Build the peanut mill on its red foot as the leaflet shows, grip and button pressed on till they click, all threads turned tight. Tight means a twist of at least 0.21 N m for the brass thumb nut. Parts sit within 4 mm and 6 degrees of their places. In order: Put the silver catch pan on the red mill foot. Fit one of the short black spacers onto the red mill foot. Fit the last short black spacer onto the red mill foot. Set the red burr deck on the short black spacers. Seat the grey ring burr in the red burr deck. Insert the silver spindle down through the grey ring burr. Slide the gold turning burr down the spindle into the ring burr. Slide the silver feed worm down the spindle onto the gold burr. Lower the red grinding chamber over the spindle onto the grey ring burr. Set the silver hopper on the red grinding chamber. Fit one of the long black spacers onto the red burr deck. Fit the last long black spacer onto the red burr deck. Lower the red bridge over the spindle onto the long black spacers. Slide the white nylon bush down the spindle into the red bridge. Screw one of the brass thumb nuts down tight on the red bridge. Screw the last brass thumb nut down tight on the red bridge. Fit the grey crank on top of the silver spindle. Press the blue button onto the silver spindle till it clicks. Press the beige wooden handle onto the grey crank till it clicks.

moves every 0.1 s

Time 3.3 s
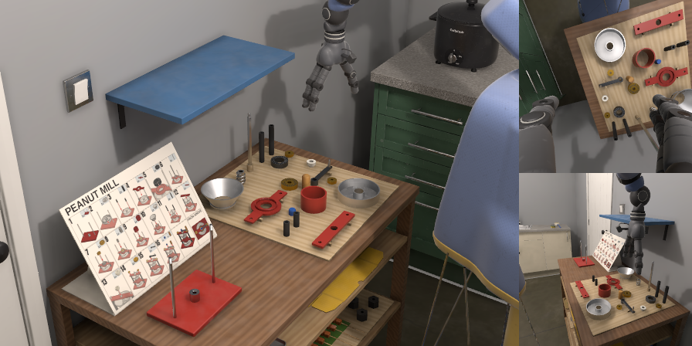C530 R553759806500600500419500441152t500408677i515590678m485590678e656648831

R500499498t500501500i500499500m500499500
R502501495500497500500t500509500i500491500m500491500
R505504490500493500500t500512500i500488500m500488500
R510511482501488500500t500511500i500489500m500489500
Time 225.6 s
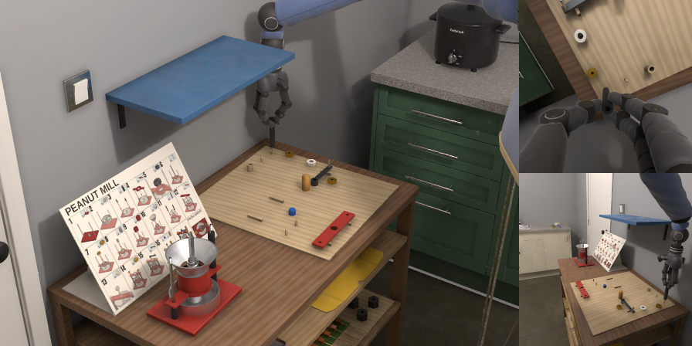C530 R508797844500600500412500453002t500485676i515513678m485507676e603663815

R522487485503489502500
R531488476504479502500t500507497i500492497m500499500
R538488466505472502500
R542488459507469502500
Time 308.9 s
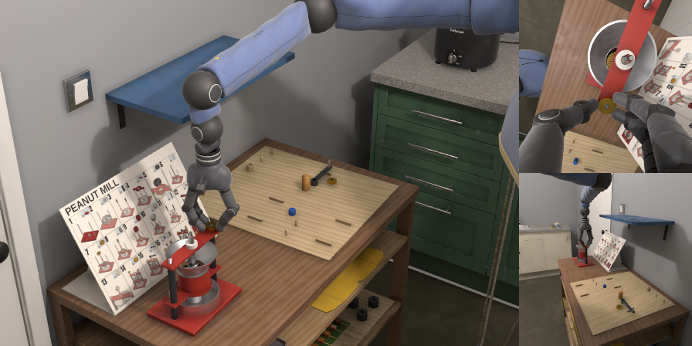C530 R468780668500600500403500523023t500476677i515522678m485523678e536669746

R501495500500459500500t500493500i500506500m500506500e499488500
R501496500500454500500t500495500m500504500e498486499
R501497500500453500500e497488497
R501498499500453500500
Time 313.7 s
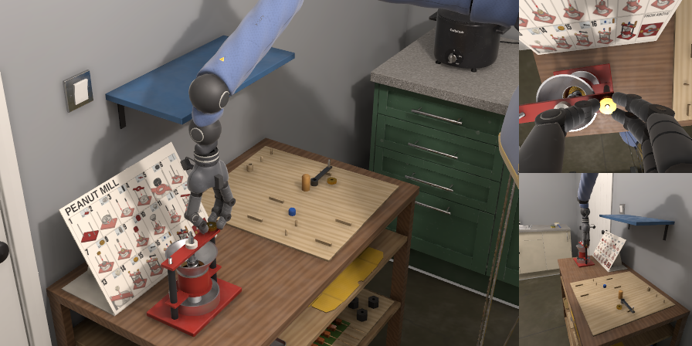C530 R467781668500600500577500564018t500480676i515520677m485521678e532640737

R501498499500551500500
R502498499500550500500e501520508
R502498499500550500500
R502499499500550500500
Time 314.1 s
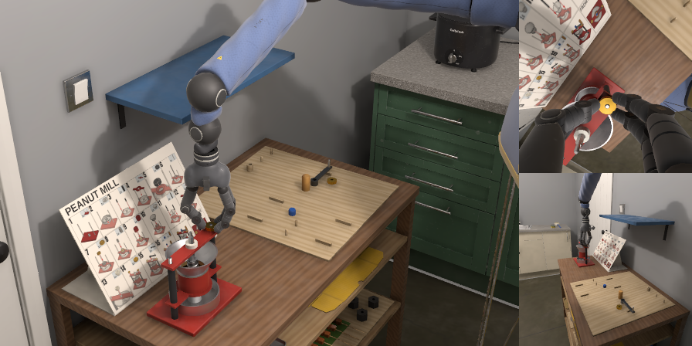C530 R466781669500600500600500492018t500480676i515520677m485521678e533648741

R502498499500550500500e502518504
R502498499500549500500
R502498498500549500500
R502498498500549500500
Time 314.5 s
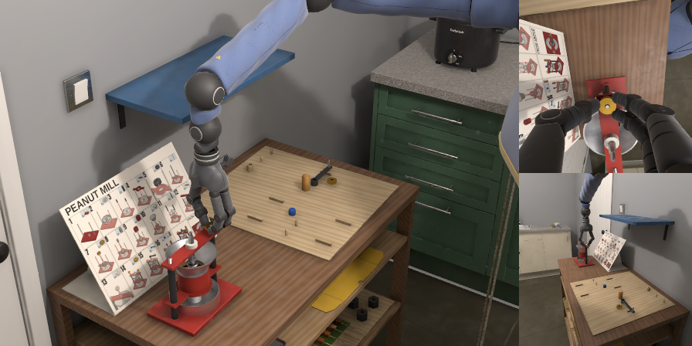C530 R467781669500600500567500425018t500479676i515520677m485521678e534656744

R502498498500548500500e502515502
R502498498500548500500
R502498497500548500500
R501498497500548500500
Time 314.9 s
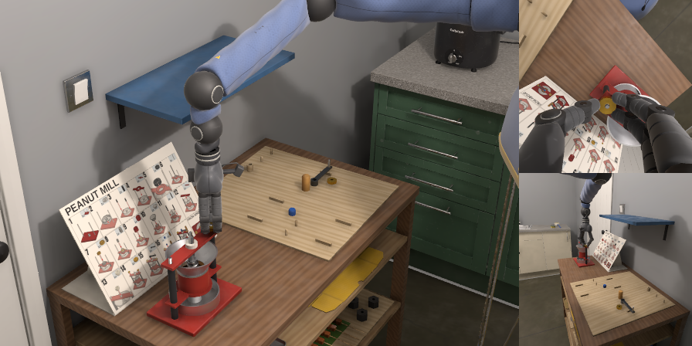C530 R467781669500600500499500400018t500479676i515520677m485521678e535663746

R501498497500548500500e501513499
R502498497500547500500
R501498497500539500500e499498498
R501498498500529500500e496487495
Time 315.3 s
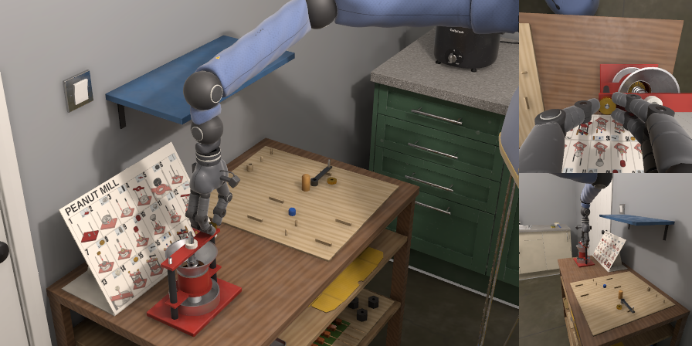C530 R468781669500600500441500419018t500479676i515520677m485521678e536666746

R501498498500516500500
hold
hold
R500498498500499501500t500511496i500494498m500492497e497493496
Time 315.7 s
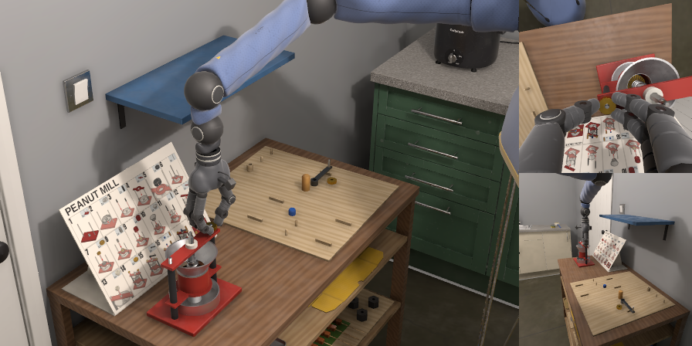C530 R468781669500600500426500433018t500479676i515519677m485521678e535663746

R500497498500497501500t500504499i500498499m500497499e496487495
R500497499500490500500t500499500i500501500m500501500e496484494
R500497499500481500500t500498500i500502500m500502500
R500495499500468500500t500497500i500503500m500504500
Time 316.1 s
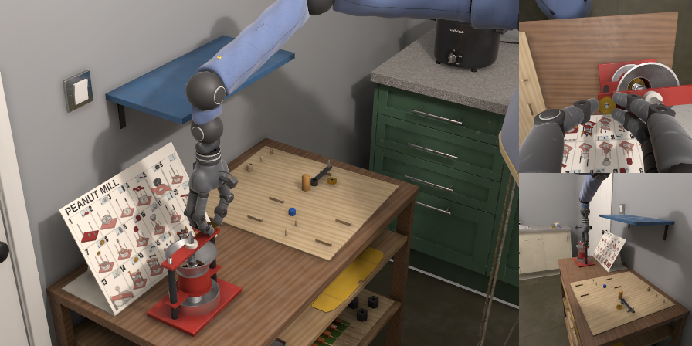C530 R468781669500600500437500422022t500476677i515521678m485522678e534657745

R501496500500457500500t500497499i500504500m500505500e497486495
R500496500500452500500t500494499i500505500m500506500e496484493
R500497499500451500500i500505501m500504500e496485492
R500498499500453500500t500497500
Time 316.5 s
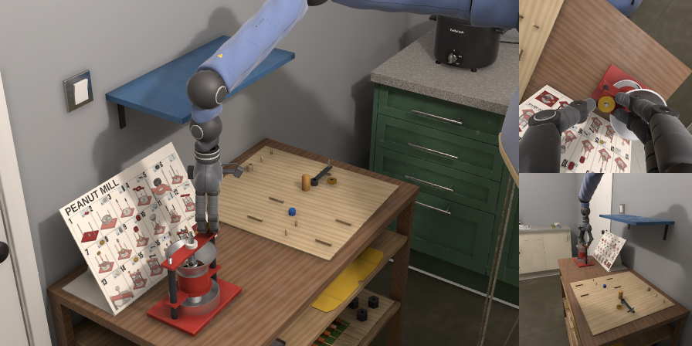C530 R467780669500600500492500400031t500472676i515525678m485527678e533650743

R500499499500456501500
R501498498500458501500i500501500e499496495
R501499498501456500500
R501501498501453500500
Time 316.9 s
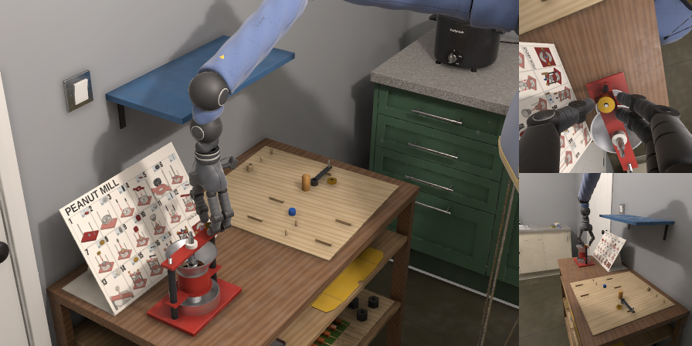C530 R467780669500600500557500418035t500470676i515528678m485528678e533646740

R499499498500451500500e495485488
R501502499500450500500
R500500498500464501500
R502501499500485500500
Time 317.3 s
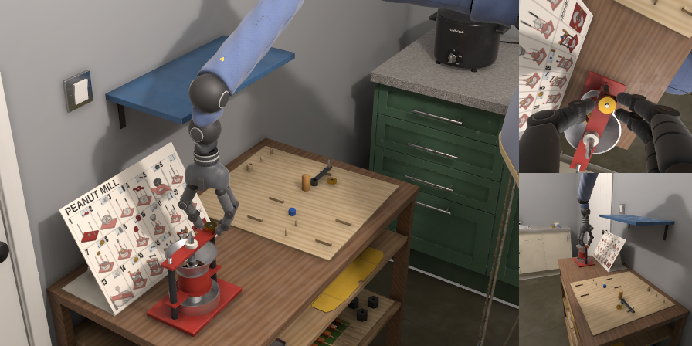C530 R467781669500600500598500480035t500470676i515528678m485528678e531639736

hold
R501498500
Rt500501500i500498500m500498500
Rt500504500i500495500m500495500
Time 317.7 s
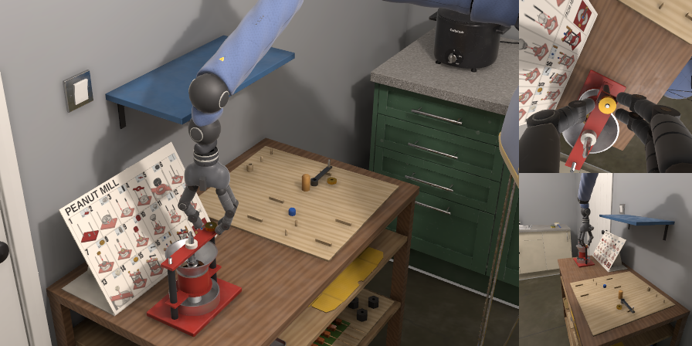C530 R466781669501600500598499483035t500471676i515528678m485528678e531639736

Ri500495500m500495500
Rt500504500i500495500m500495500
Rt500504500i500495500m500495500
Rt500504500i500495500m500495500
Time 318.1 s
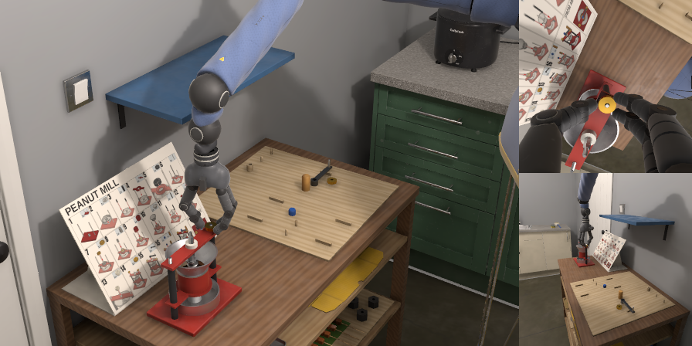C530 R467781669501600500598499482024t500475676i515523678m485522678e531639736

Rt500504501i500499500m500495500
R501499499t500499500i500498499m500499499
Rt500505498i500494498m500496498
Rt500510496i500490497m500492497
Rt500511496i500490497m500491497
Ri500490497m500491497
Rt500511496i500490497m500491497
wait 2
Ri500489497m500490497
Rt500512496
hold
Ri500489496
Rt500513495i500488496m500490496
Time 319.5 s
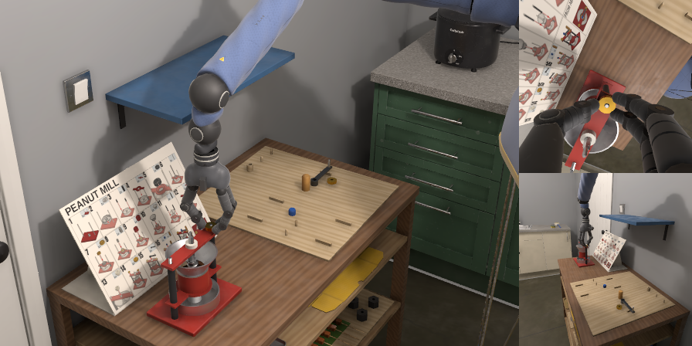C530 R467781669501600500598499482018t500479676i515520678m485519678e531639736

R501499499500501501500t500521490i500481492m500483493
R501499499500503501500t500528486i500476490m500477490
R501498499500506500500
R501498499500510500500
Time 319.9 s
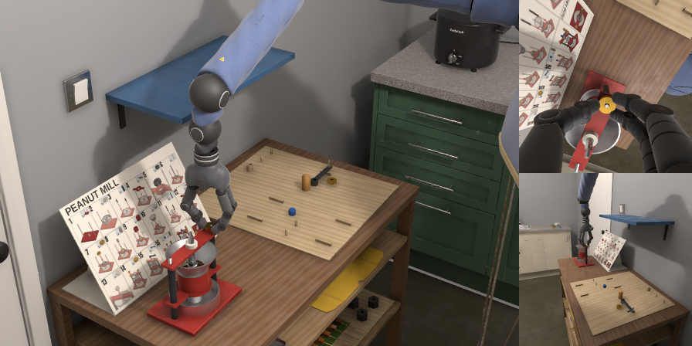C530 R467781669501600500597499475017t500479675i515519678m485518677e532640737

R501498499500516500500
R501498499500522500500e500509502
R501498499500525500500
R502498499500526500500
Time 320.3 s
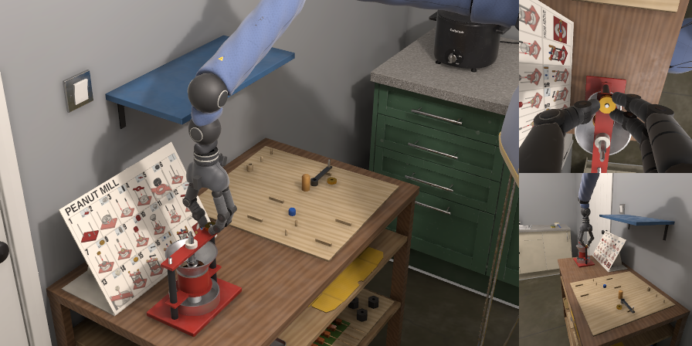C530 R467781669501600499583499445017t500479675i515519678m485518677e532643739

R502498499501526500500
R502498499501526500500
R502498499500526501500
R502498499500526501500e501509503
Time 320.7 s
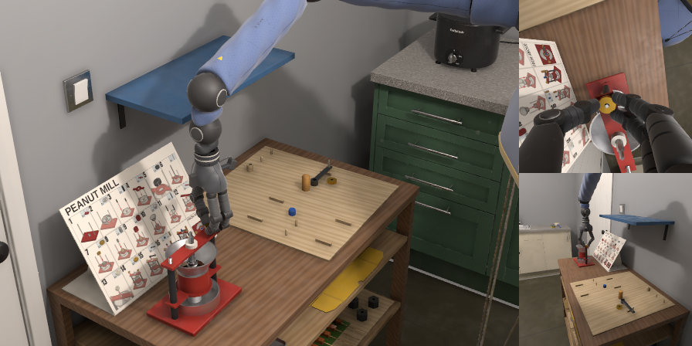C530 R467781669500600500555500417017t500479675i515519678m485518677e533647741

R502498499500526500500
R502498499500526500500
R502498499500521500500
R502498499500514500500
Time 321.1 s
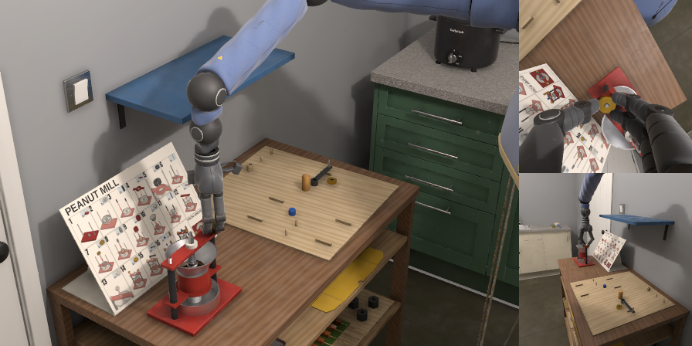C530 R467781669500600500525500403016t500479675i515519678m485517677e533651743

R502498499500510500500
R502498499500509500500
R502498498500509500500
R502498498500509500500
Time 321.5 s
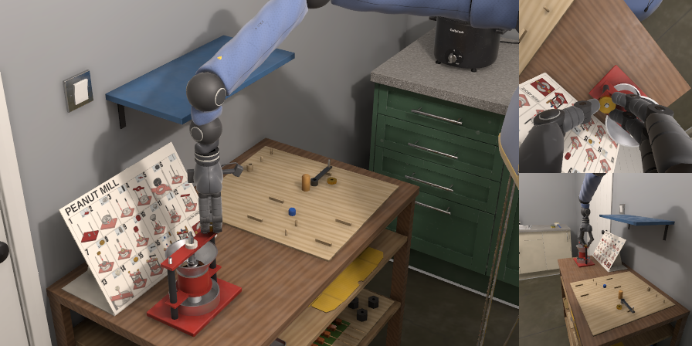C530 R467781669500600500511500401016t500479675i515519678m485517677e534652743

R502498499500509500500
R502498499500509500500e499502498
R502498498500509500500
R501498499500497500500
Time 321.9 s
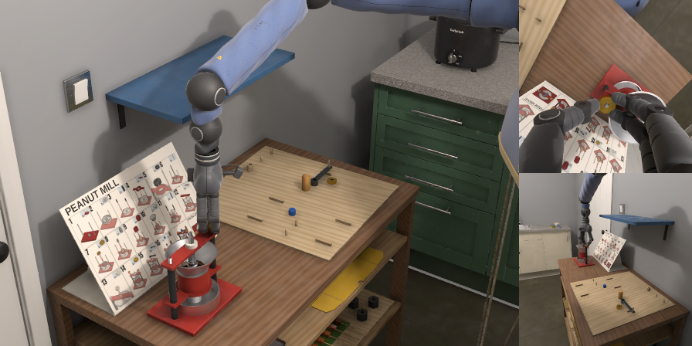C530 R467781669500600500500500400016t500479675i515519678m485517677e534653743

R501498499
Rm500480492
hold
hold
R502498499500506500500t500526488i500478491m500482493
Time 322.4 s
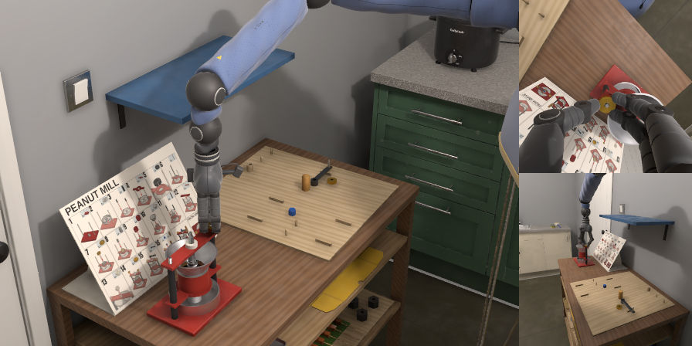C530 R467781669500600499505499400016t500479675i515519678m485517677e534652743

R502498499500513500500t500520491i500482493m500486495
R502498499500516500500t500522490i500481492m500484494
R502498499501515500500t500525488i500479491m500482492
R501498499501509500500t500528486i500477490m500479491
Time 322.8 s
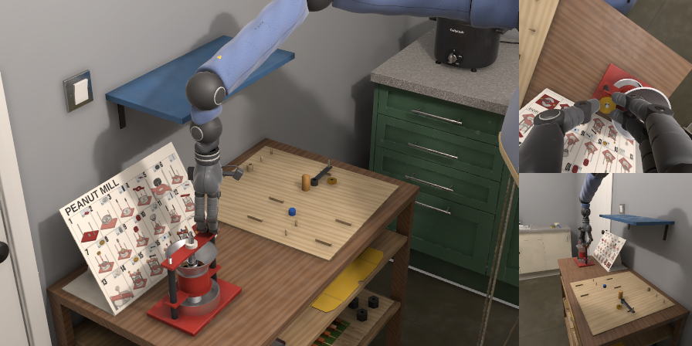C530 R467781669500600500485500401016t500479675i515519678m485518678e534655744

hold
hold
Rt500527487
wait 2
Rt500514494i500488496m500489496
Rt500501500i500499500m500499500
Rt500499500i500501500m500501500
R501498499t500498500i500503500m500503500
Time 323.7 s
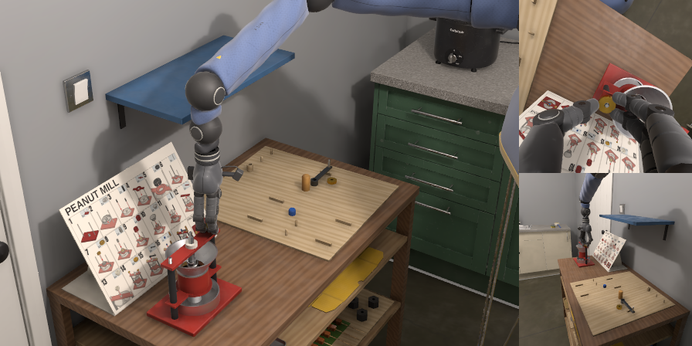C530 R467781669500600500483500402019t500478676i515520678m485519678e534655744

Rt500497500i500504500m500503500
R501497499t500493500i500508500m500510500
R501490499t500491501i500509500m500510500
R502482499t500495501i500506500m500507500
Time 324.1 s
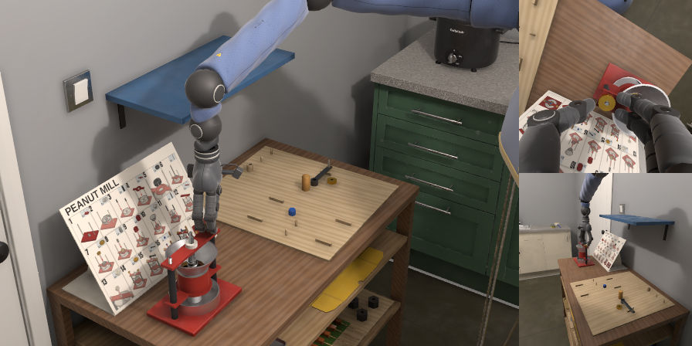C530 R467779669500600500482500402036t500470676i515529678m485528678e534654744

R502476499t500498500i500502500e499482500
R502475499e499475499
R501478498500500500500e499479497
R501484498e500489499
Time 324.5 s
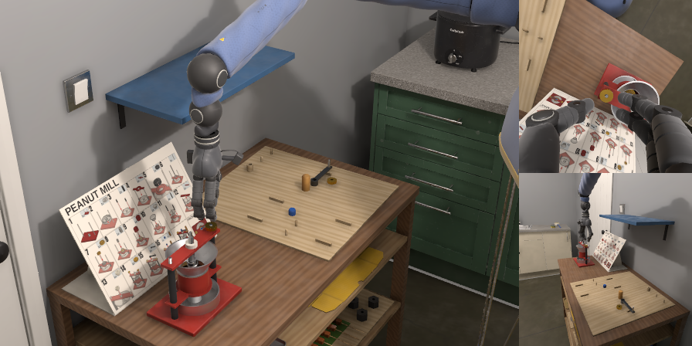C530 R467769669500600499482499402038t500469676i515530678m485529678e534645745

R501492499e500498500
hold
hold
hold
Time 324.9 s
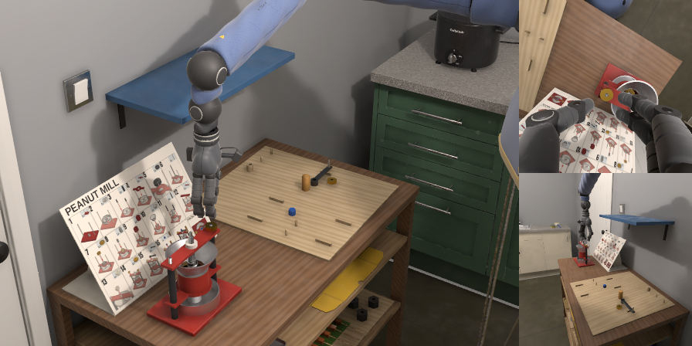C530 R467768670500600499482499402038t500469676i515530678m485529678e535644745

R508497505500501500500t500497500i500502500m500503500
R515498514500502500500
R523502528500503500500m500502500
R531506538500504500500
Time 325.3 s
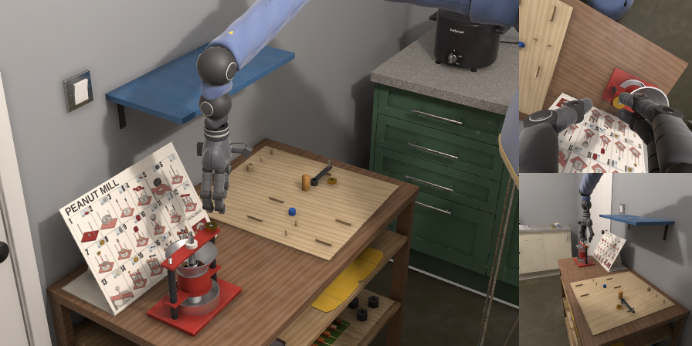C530 R473769676500600499479500402042t500467676i515532678m485532678e539644753

R537509545501504501500e527505546
R539511547501504501500e530504546
R540511548501504501500e534507547
R540511549501505501500e536508545
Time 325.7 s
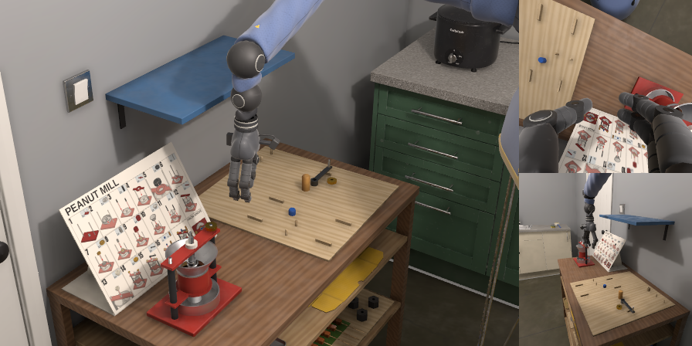C530 R489774698498600500473500404043t500466676i515532678m485532678e552646775

R539512550501505501500e540507546
R538512550501504501500e540506541
R540514550501504501500e543508540
R538511550502504502500
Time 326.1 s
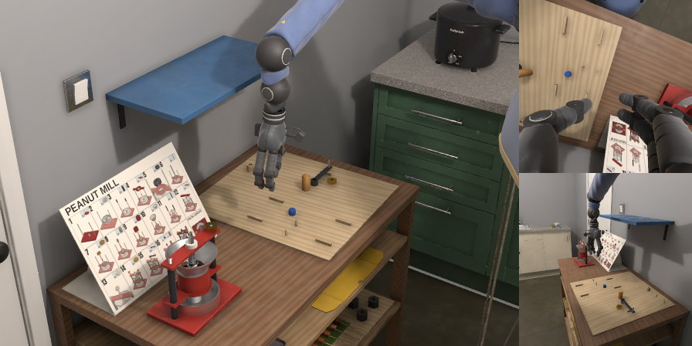C530 R507780723495600502465500406043t500466676i515532678m485532678e570648795

R538513551502504502500
R537513551502505501500
R537513551501505500500e549506532
R537514551501504500500e550505528
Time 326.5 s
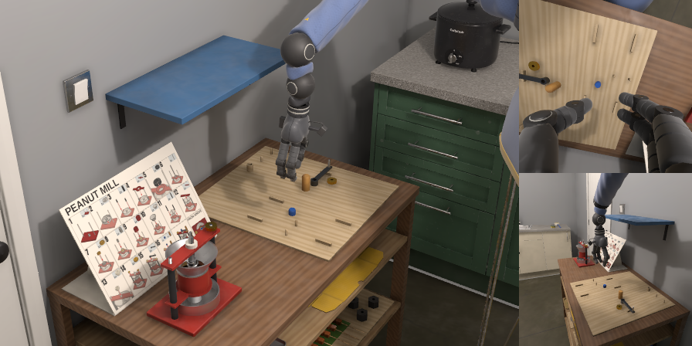C530 R523787747494600504459501409043t500466676i515532678m485532678e592651810

R536514551501504500500e552506527
R536515552501505500500e552508523
R535515552501505499500e551507521
R535517551500505499500e548508516
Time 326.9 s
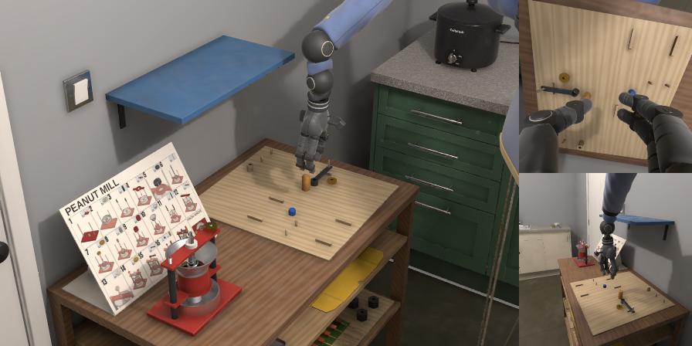C530 R538794770495600505453502412043t500466676i515532678m485532678e615654821

R534520551499505498500e545505514
R533523549498505498500e538504510
R529525545498505497500e527505506
R523528537497504498500
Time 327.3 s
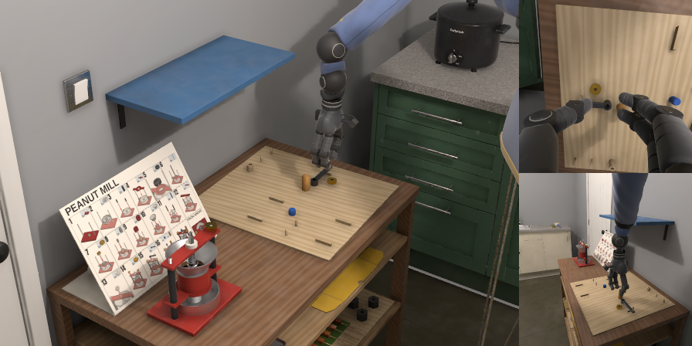C530 R550804789498600502447501415043t500466676i515532678m485532678e631656826

R514527522498502499500
R507522509e498510499
R502511501
hold
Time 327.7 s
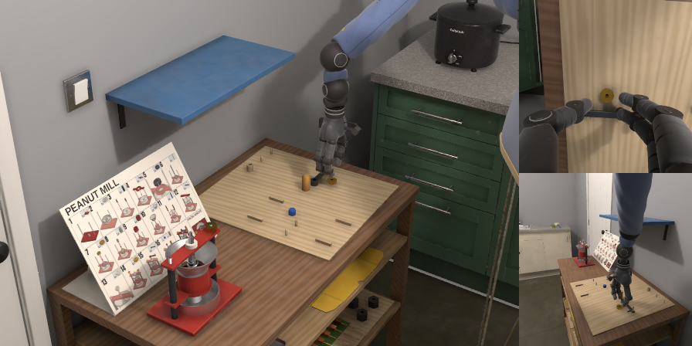C530 R554814796500600500446500416043t500466676i515532678m485532678e633659826

R501497499500500500500
hold
hold
R502511497
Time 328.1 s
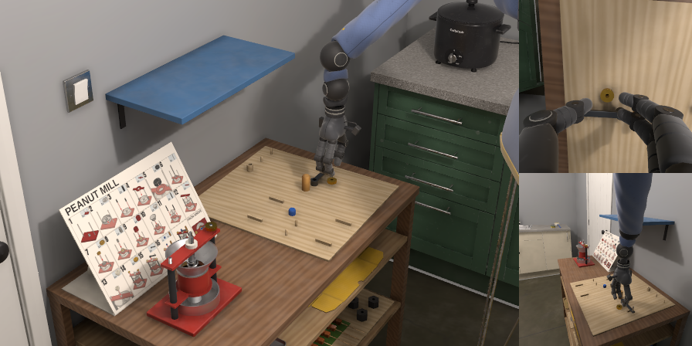C530 R554814796500600500445500416043t500466676i515532678m485532678e633659826

R503523497
R502525498
R501520498
R502510498
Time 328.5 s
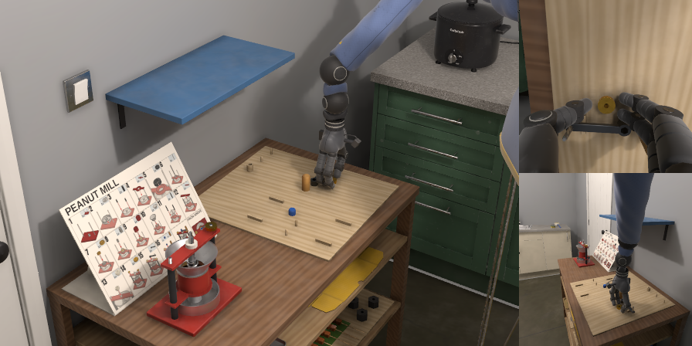C530 R554825795500600500446500416042t500466676i515531678m485531678e627663825

hold
R502500500
Rm500501500
Rt500503500i500496500m500496500
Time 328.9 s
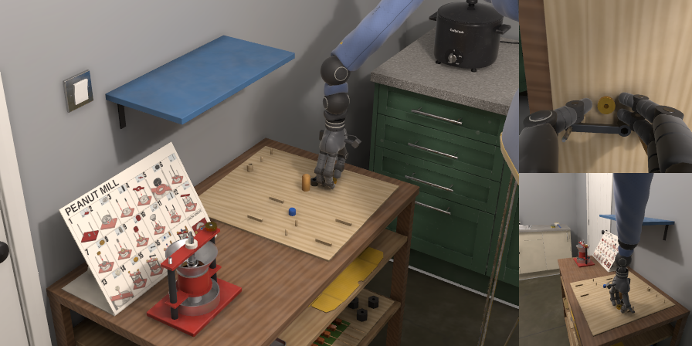C530 R555825795500600500446499416042t500466676i515531678m485532678e628663825

R501499499t500504500
R501498499m500495500
Rt500504500i500495500m500495500
Rt500504500i500496500m500495500
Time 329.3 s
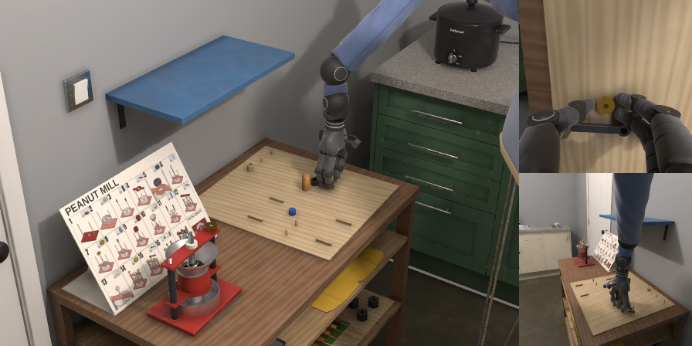C530 R554825795500600500446500416033t500471676i515527678m485526678e628663825

Rt500504500i500496500m500495500
Rt500504500i500496500m500495500
R501497499t500504500i500496500m500495500
Rt500504500i500496500m500495500
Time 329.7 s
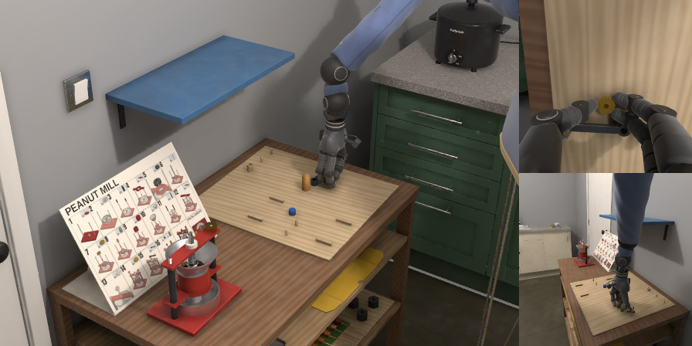C530 R555824795500600500446500416023t500476676i515522678m485521678e628663825

Rt500504500i500496500m500495500
Rt500499500i500496500m500501500
Ri500496500
Rt500501500i500501500m500498499
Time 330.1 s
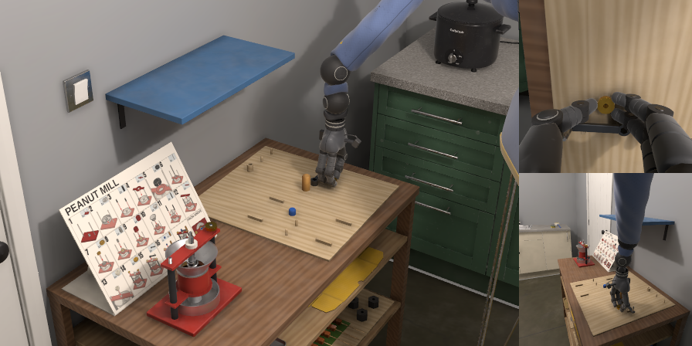C530 R555824795500600500446500416023t500475677i515519678m485521678e628663825

Rt500507498i500498499m500494498
Rt500509497i500497498m500493498
R501499499t500506498i500497499m500495499
Rt500506498i500496499m500494498
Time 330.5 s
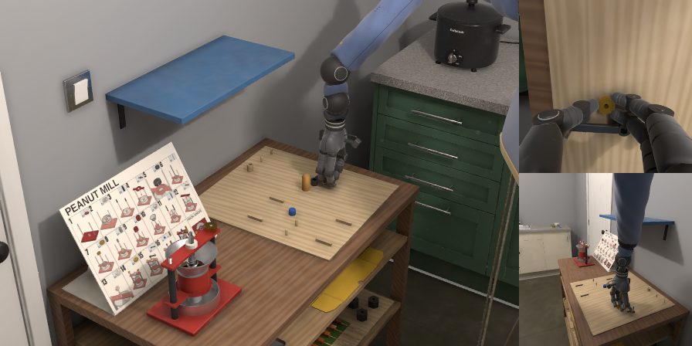C530 R555825795500600500446500416020t500477676i515519677m485520678e628663825

Rt500507498i500495499m500493498
Rt500508498m500492498
hold
Ri500495498
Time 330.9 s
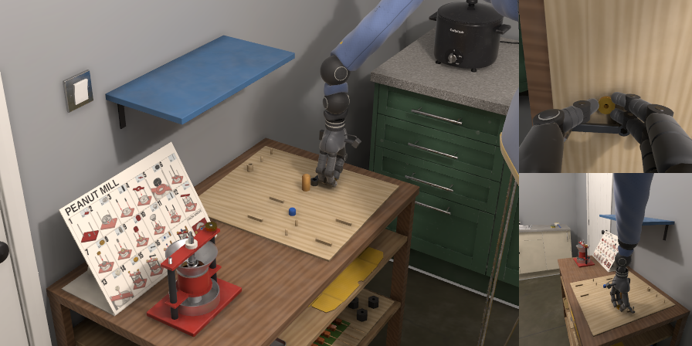C530 R555825795500600500446500416019t500477676i515519678m485519678e628663825

Rt500509497
R501497499m500492497
R501490499
R500483497500499500500i500495498m500491497
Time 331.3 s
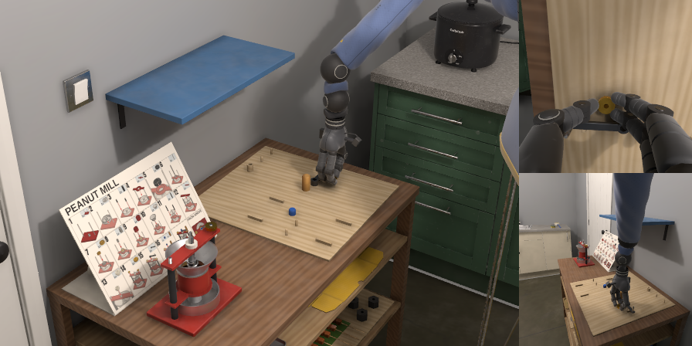C530 R555823795500600500446500416019t500477676i515519677m485519678e629662825

R497482489500495500500
R494484479500490500500t500510496i500494498
R488483468500481500500t500511496m500490497
R485481458500472499500e475496494
